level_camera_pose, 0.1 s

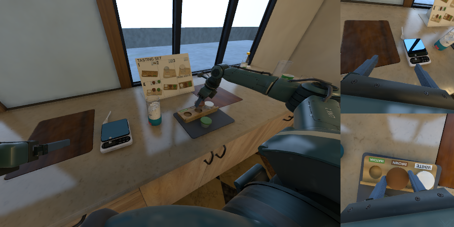R 174 363 567, -24 94 23, 66 -2 75, 57. L -383 292 220, -3 64 77, 100 0 4, 100. Base. Camera 445, 0 62 79, 100 0 0
R544591392476594523566498575057 L404573305497564577600500504100 B500500500

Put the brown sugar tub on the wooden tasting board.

R544592392476594523566498575047
